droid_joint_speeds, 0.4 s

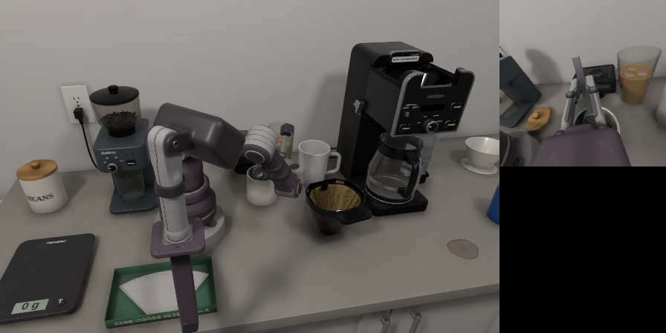R joints 41 71 28 102 -65 51 96, 193 135 155, -27 96 -9, 96 27 0, 11. Camera 32 -668 601, 15 84 -53, 98 -17 0

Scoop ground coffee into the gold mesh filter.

[-0.07, 0.28, -0.10, -0.23, 0.06, 0.04, -0.16, 1.00]
